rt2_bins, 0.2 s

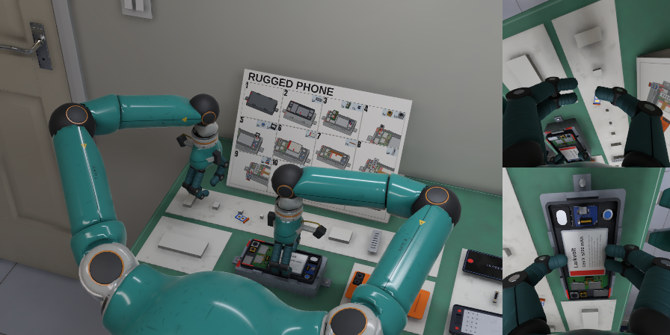R 408 -15 39, -1 0 -100, -100 0 1, 49, tips 0 -34 131, 12 32 132, -12 32 132. L 536 228 77, 0 1 -100, 94 -34 -1, 23, tips 0 20 130, 12 -19 131, -12 -20 131. Base. Camera -754 -376 1331, 72 27 -64, 34 -94 -2

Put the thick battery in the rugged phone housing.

0 128 128 128 128 128 128 185 128 124 129 128 129 128 128 130 128 128 128 128 128 128 128 209 128 128 128 128 128 128 128 128 128 128 128 128
